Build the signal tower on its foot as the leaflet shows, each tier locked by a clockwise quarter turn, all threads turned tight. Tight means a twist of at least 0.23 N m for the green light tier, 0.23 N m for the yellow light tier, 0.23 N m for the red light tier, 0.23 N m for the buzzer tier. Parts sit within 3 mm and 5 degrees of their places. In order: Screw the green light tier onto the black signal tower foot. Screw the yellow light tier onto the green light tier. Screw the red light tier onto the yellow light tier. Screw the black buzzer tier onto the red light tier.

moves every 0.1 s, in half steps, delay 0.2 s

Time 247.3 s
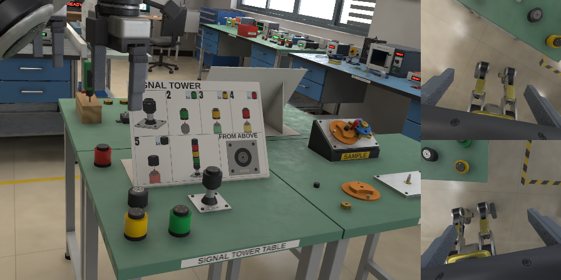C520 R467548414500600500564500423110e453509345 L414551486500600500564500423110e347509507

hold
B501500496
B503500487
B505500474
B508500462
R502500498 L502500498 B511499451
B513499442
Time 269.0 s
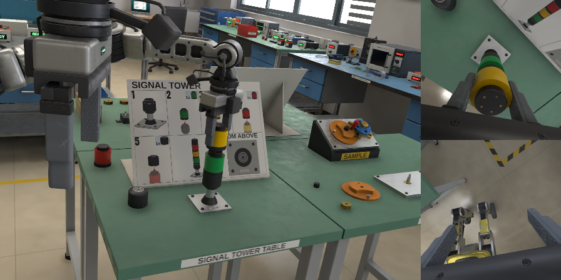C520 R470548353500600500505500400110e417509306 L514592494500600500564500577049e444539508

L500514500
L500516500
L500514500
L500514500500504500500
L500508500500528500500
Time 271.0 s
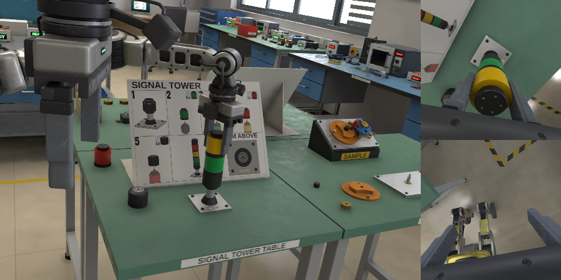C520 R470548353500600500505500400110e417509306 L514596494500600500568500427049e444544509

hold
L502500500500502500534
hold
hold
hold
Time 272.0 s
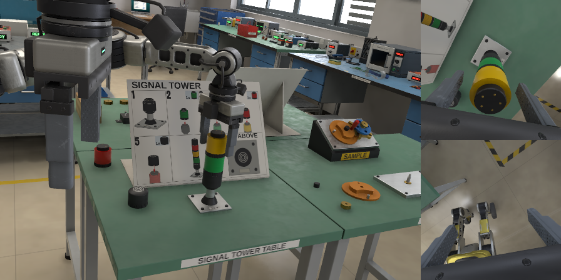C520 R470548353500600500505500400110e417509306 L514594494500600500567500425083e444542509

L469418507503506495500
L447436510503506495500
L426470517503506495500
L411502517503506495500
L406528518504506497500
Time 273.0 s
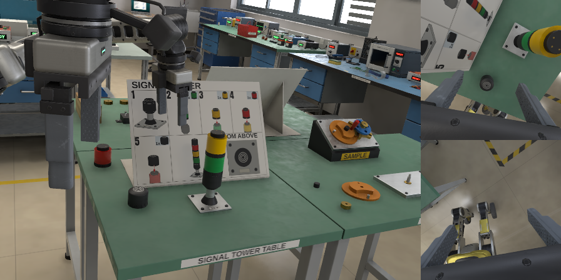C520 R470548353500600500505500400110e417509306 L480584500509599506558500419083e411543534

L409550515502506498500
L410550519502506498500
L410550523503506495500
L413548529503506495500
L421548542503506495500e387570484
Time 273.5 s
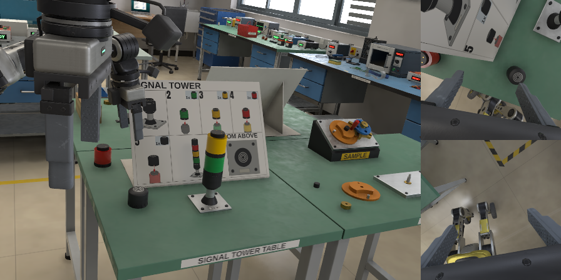C520 R470548353500600500505500400110e417509306 L455597505514599508553500415083e385559540

L429546557504506497500e385572472
L442542573504506497500e397564460
L455538583503506495500e413548456
L472530583503506495500e436530465
L483522577503506495500e460516475
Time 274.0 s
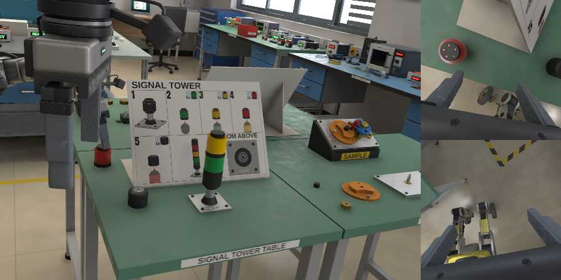C520 R470547353500600500505500400110e417509306 L436610521519598510548500412083e356576531

L492514558501506496500e478508485
L497508535502506498500e491504493
L500504516
hold
hold
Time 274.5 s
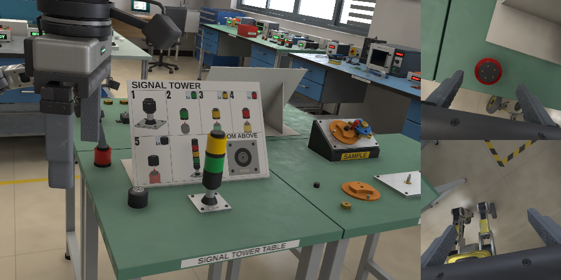C520 R470548353500600500505500400110e417509306 L433615536523597511543500410083e350579527

hold
L505522503
L511546506
L515562508e502502502
L515564506e508504503
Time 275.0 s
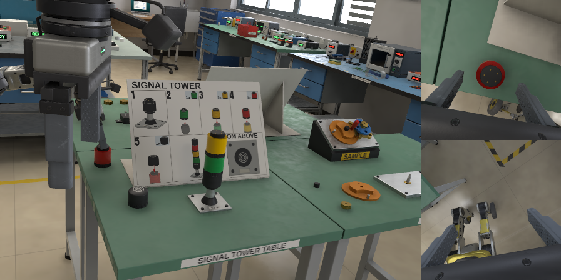C520 R470548353500600500505500400110e417509306 L434620537523597511543500410083e350578528

L511548505e507502503
L507530503e505498503
L504514501e502500502
hold
hold
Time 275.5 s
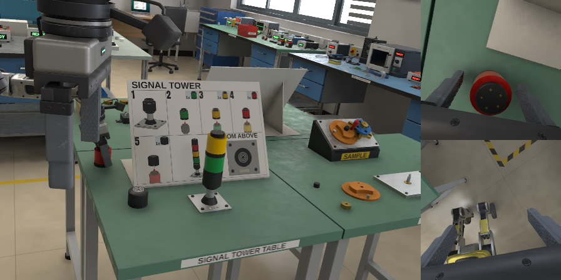C520 R470548353500600500505500400110e417509306 L436631538523597511543500410083e351579528

L500500500500500500462
L500500500
hold
hold
L498496500
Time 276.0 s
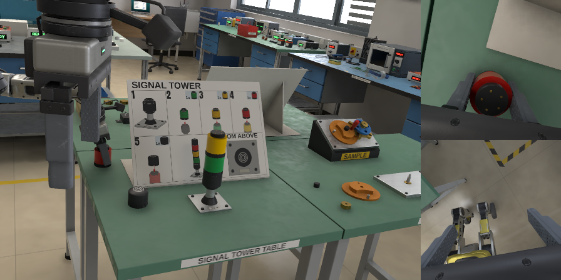C520 R470548353500600500505500400110e417509306 L436631539523597511543500410049e351579528

L491486495500500500494
L486470486500498500500
L482446472500484500500e491502493
L484426462500470500500e502504500
L493418452500464500500e524496513
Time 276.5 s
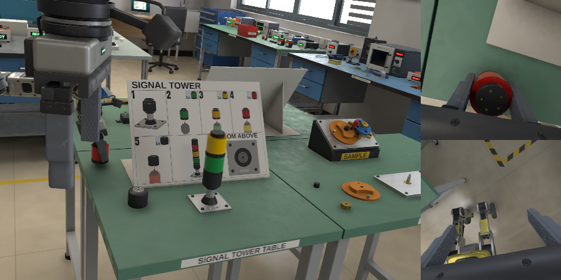C520 R470548353500600500505500400110e417509306 L434624535523597512548500412049e349579527

L504416447500464502500e542486528
L514418443500464502500e560458540
L522420440500464500500e573432544
L534426441498464500500
L549432444498464500500
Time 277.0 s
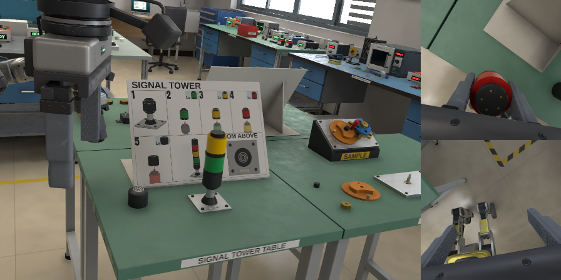C520 R470548353500600500505500400110e417509306 L435602521517596520575500433049e362571535

L562438451500464500500
L572446455500464500500
L581456462500462500500
L586464467500462500500e610438480
L591470473500464498500
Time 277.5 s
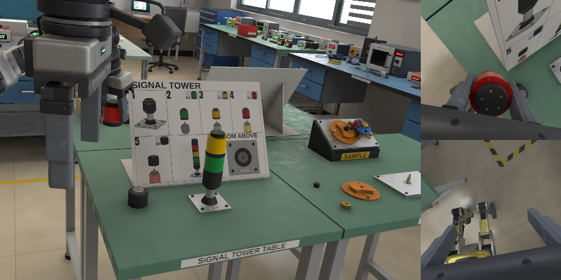C520 R470548353500600500505500400110e417509306 L453586508509597524593501463049e395553539

L596474478500464498500
L596482480500466498500
L598486482500466498500e580456450
L599488484500464498500e575454443
L599488486502464498500e575464435
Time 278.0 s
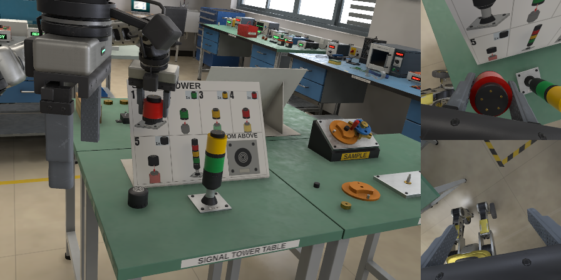C520 R470548353500600500505500400110e417509306 L479579501500597525600501497049e421540528

L599492486502464498500e577478428
L599496486500464498500e577490420
L589500487500466498500
L577504491502466498500
L554508494502464498500
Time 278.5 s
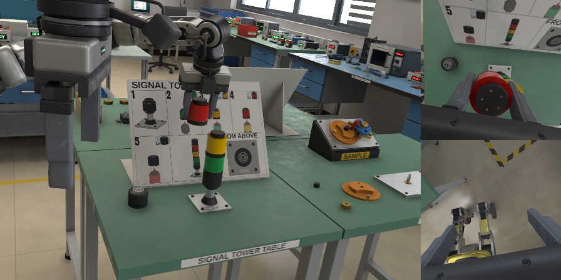C520 R470548353500600500505500400110e417509306 L505577496491597524595501532049e443534507

L530512496502466498500
L512508500500480498500
L504502501500494500500
hold
hold
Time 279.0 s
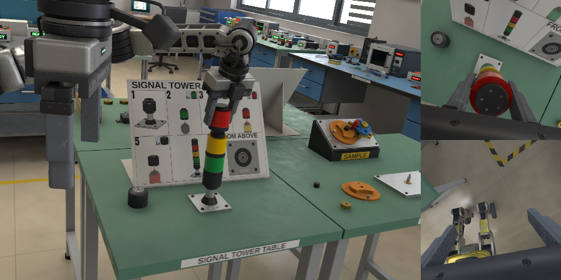C520 R470548353500600500505500400110e417509306 L513579495487597522585500553049e450537495

hold
hold
L500500502
hold
L500500502
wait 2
L498504500
L498510500
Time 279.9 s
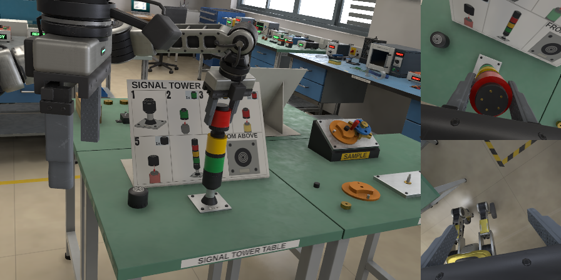C520 R470548353500600500505500400110e417509306 L514579496486597522585500553049e451537495

L500514502
L500516500
L500516500
L500512500500502500500
L500508500500512500500
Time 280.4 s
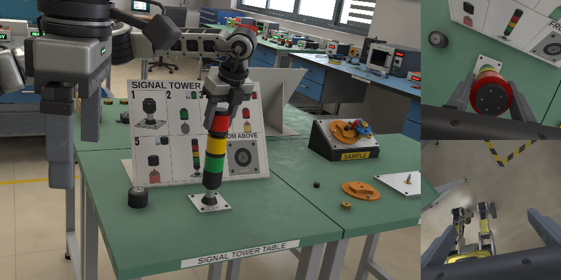C520 R470548353500600500505500400110e417509306 L513583496486597522585500553049e450538496

L502502502500522500500
L502502502500530500500
L502502502500534500500
L502502502500538500500
L502502502500538500500
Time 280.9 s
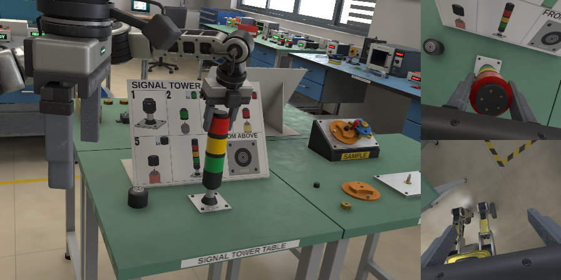C520 R470548353500600500505500400110e417509306 L514583496492597524594500533049e449538499

L502502502500538500500
L504502501500538500500
L504502501500538500500
L504500501500538500500
L504500499500538500500
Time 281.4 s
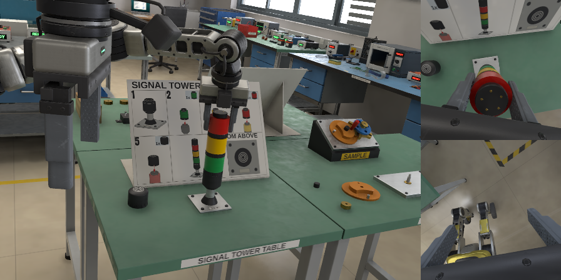C520 R470548353500600500505500400110e417509306 L515584496501597526600500496049e446538504

L502500500500538500500
L502500500500538500500
L504500499500538500500
L504500499500538500500
L502500500500538500500
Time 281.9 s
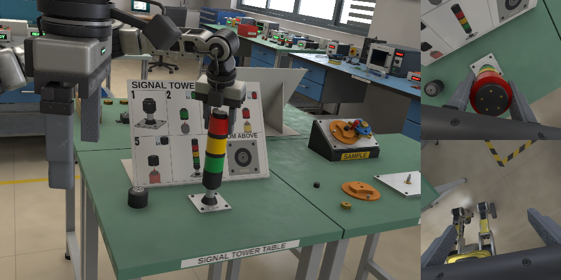C520 R470548353500600500505500400110e417509306 L515584496510597524592500460049e443538509

L502500500500536500500
L502500500500536500500
L502500500500538500500
L502500498500540500500e490498512
L502500498500540500500
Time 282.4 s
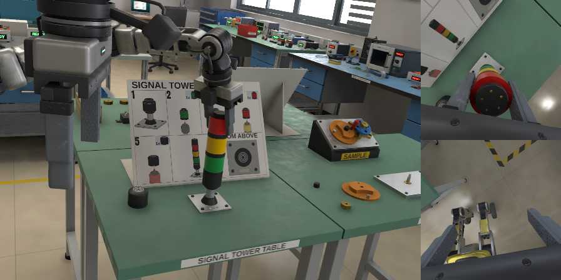C520 R470548353500600500505500400110e417509306 L516584495518597518572500431049e440539513

L502500498500538500500
L502500498500532500500
L502500500500528500500
L502500498500524500500
L500500500500518500500
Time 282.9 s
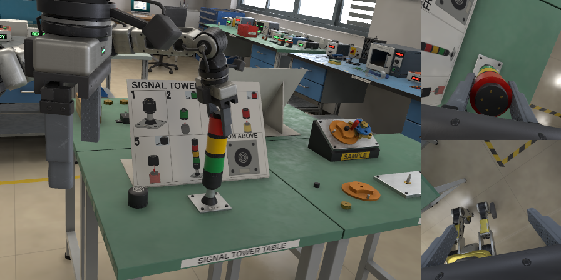C520 R470548353500600500505500400110e417509306 L516584495522597512547500412050e438540515

L500500498500512500500
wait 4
L498500498
hold
hold
L497500496500502500534
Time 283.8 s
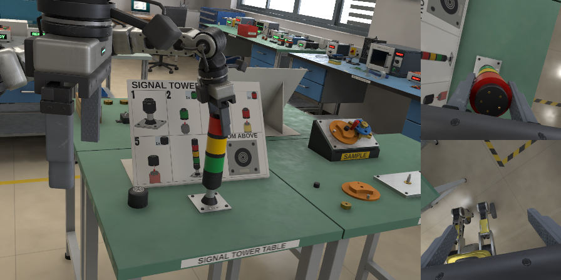C520 R470548353500600500505500400110e417509306 L517584495524597510540500408049e437540516

hold
L500500498
hold
L494500499498500502500
L481498493499500506500
L462498485495492507500
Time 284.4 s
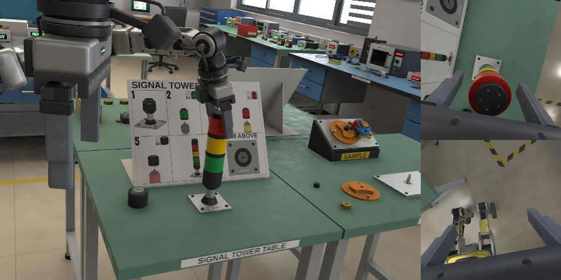C520 R470548353500600500505500400110e417509306 L516584494524597510539500408083e437540516

L440502476493478505500
L426512474491468505500
L420526477491466505500
L422542481491466505500e462510532
L427554486491464507500
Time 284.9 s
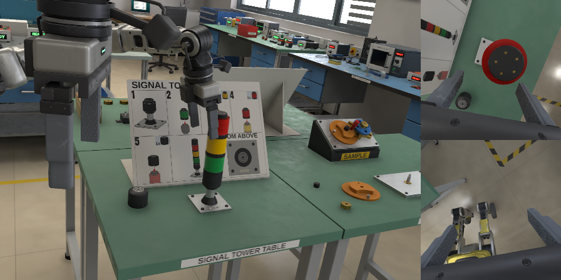C520 R470548353500600500505500400110e417509306 L502585489517598507555497417083e430541523

L432560492491464507500
L439566495491466507500
L441570496493466507500
L443570496493466507500
L447564494493466507500
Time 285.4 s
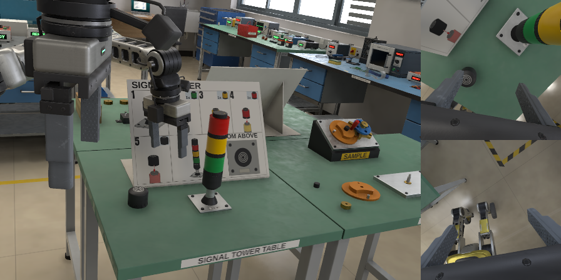C520 R470548353500600500505500400110e417509306 L483601486510599504580495440083e421547530

L453556495495464507500
L465542495495464509500
L477526495495466509500
L488514498497474507500
L496506499498488502500
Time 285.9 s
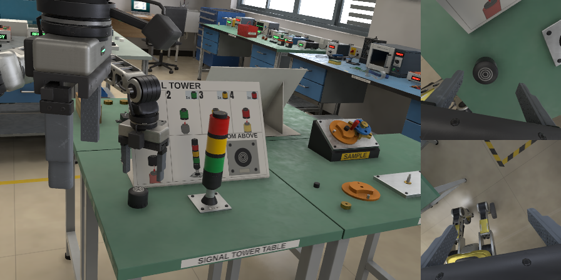C520 R470548353500600500505500400110e417509306 L470616485502600501595498470083e416552533

hold
L500500500
hold
L500510500
L500532500e506502497
L500550500e511506494
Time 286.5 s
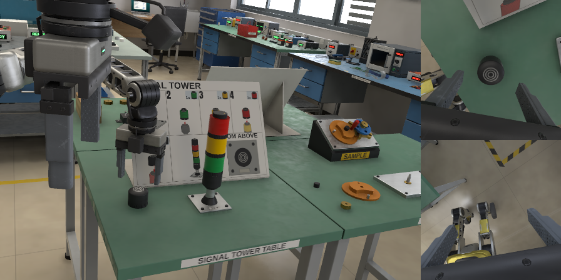C520 R470548353500600500505500400110e417509306 L469618484500600500598500478083e416553533

L502560500
L500556500
L500538500
L500520500
hold
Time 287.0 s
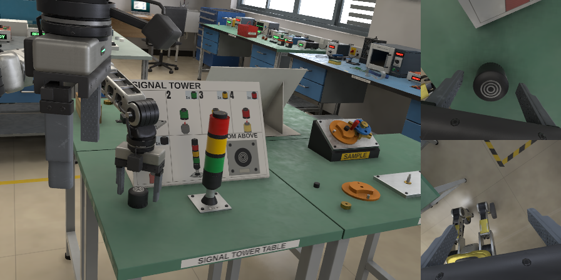C520 R470548353500600500505500400110e417509306 L469631484500600500598500478083e419556532

hold
L500498500500500500462
hold
hold
hold
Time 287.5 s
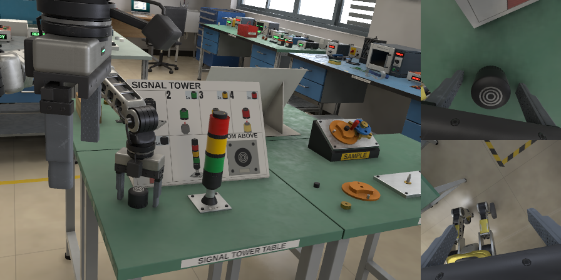C520 R470548353500600500505500400110e417509306 L469633484500600500598500478065e419556532

L500498500
L502482500500500500494
L504460501500498500500
L506430501500486500500
L506406501500472500500
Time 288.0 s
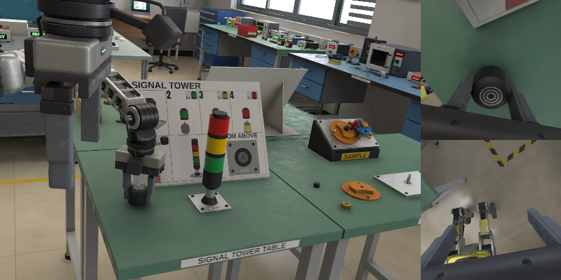C520 R470548353500600500505500400110e417509306 L470629485500600500598500479049e418555532

L508396501500466500500
L510394503500466502500e499464496
L512394502500466502500e505460491
L517394504500466500500e506460489
L521396503500468500500
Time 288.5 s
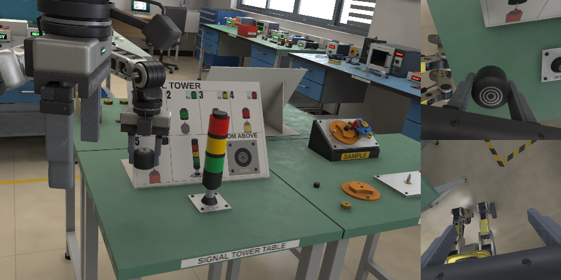C520 R470548353500600500505500400110e417509306 L472601485500600500600500509049e417547532

L525396504500468500500
L535400507500466500500
L546406510500466500500
L560424512502468500500
L577444515502468500500
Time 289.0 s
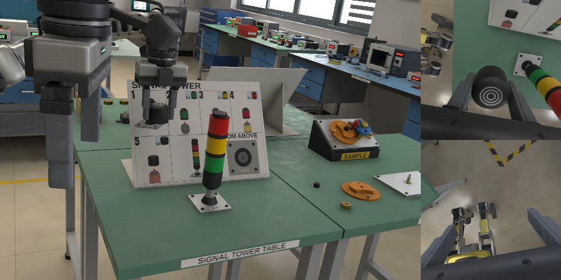C520 R470548353500600500505500400110e417509306 L481572487500600499592500540049e423536526

L594470519500466500500e556472443
L602494520500466500500
L598510520502466498500
L585518518502466498500
L561520513502468498500
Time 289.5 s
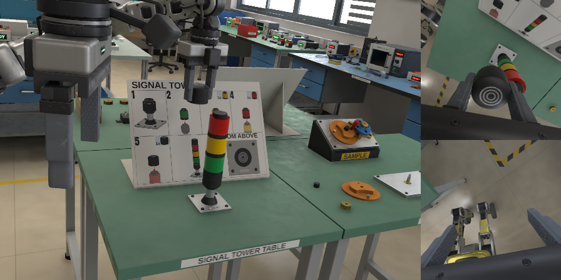C520 R470548353500600500505500400110e417509306 L505565491499600499574501567049e439531510

L536518509502470498500
L517510506502480500500
L505504503502494500500
hold
hold
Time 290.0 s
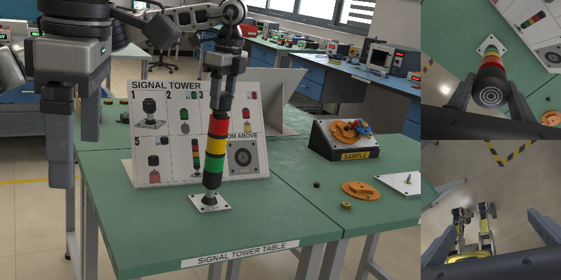C520 R470548353500600500505500400110e417509306 L514568493500600500558500582049e445532502

hold
hold
L502504500
L502510500
L502514500
L500514500
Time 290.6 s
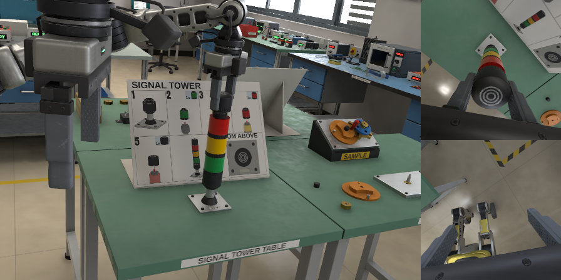C520 R470548353500600500505500400110e417509306 L515569494500600500558500581049e445533502

L500514500
L500514500500504500500
L500508500500528500500
L500502498500558500500
L500502498500584500500
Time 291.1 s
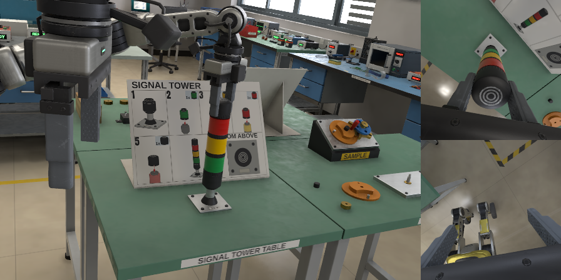C520 R470548353500600500505500400110e417509306 L515573494500600500565500576049e445534503

L500502498498600500500
L500502498500606500500
L500502498500606500500
L500502500498600500500
L500502500500590500500
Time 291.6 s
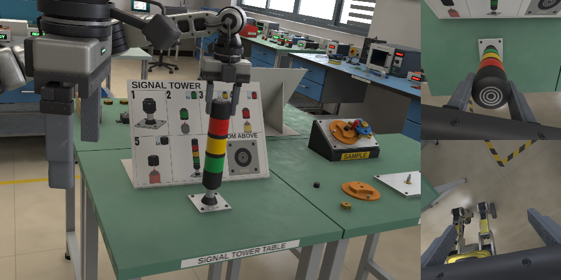C520 R470548353500600500505500400110e417509306 L514573494500600500600500494049e445536504

L500502498500574500500
L500500498500558500500
L500500498500542500500
L500500500500530500500
L500500500500518500500
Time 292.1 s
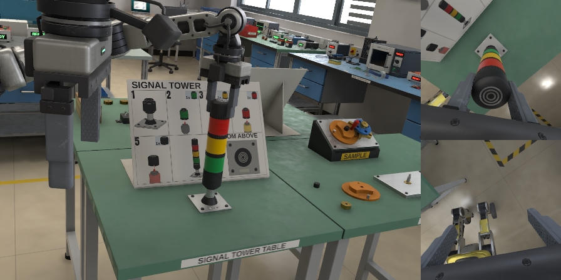C520 R470548353500600500505500400110e417509306 L514573493500600500577500437049e445536504

hold
hold
L500500500500506500534
hold
hold
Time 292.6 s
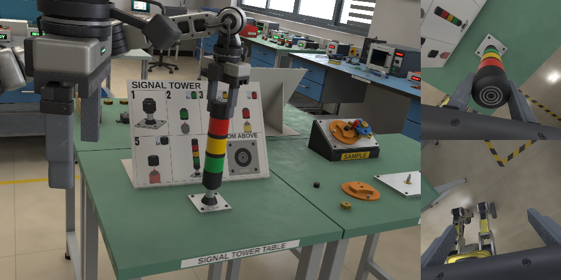C520 R470548353500600500505500400110e417509306 L514573493500600500573500432064e445536504

hold
L500494500
L500480500
L500456500
L498432500
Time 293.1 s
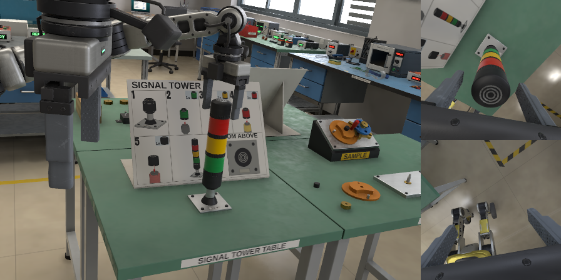C520 R470548353500600500505500400110e417509306 L514571494500600500572500431083e446536503

L489426506
L476434516
L460454530e468474529
L442476543e445480565
L434492546e434486574
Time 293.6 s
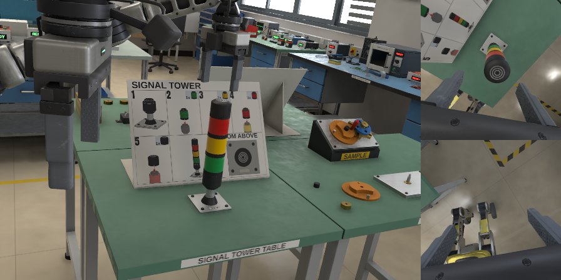C520 R470548352500600500505500400110e417509306 L509554497500600500572500431083e443527502

L438498543e434486560
L450502533e447488542
L467500521e465494525
L483500510e482496513
L495500505
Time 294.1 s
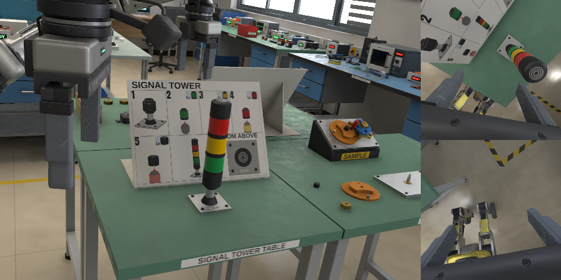C520 R470548353500600500505500400110e417509306 L494553507500600500572500431083e428524516

hold
hold
hold
hold
hold
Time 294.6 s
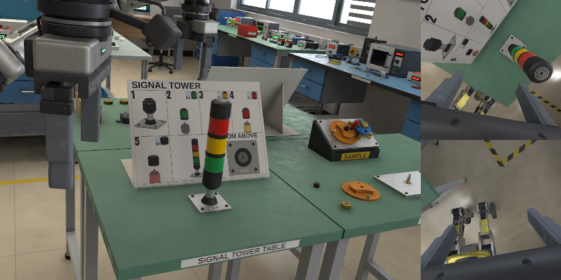C520 R470548353500600500505500400110e417509306 L494553508500600500572500431083e427524517

hold
hold
hold
hold
hold
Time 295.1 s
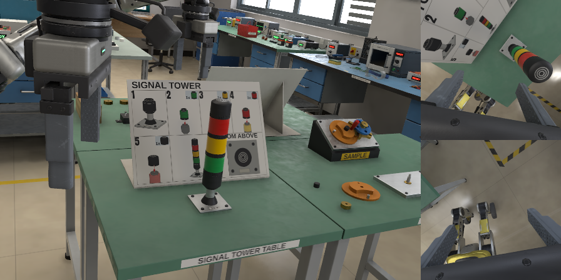C520 R470548353500600500505500400110e417509306 L494553508500600500572500431083e427524517

done
